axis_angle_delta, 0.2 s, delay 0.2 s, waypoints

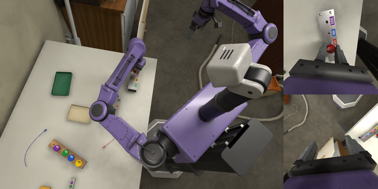R 367 -336 269, 0 0 -100, 0 100 0, 94. L 470 -18 86, 0 0 -100, -94 -33 0, 29. Base. Camera 110 334 949, 24 -30 -92, -66 -75 7

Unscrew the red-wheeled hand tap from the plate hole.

right position: 0.0 0.0 0.0
left position: 0.0 0.0 0.3; rotation: 0.00 0.00 1.00 60.6; gripper: 2.2
base: 0.0 0.0 0.0
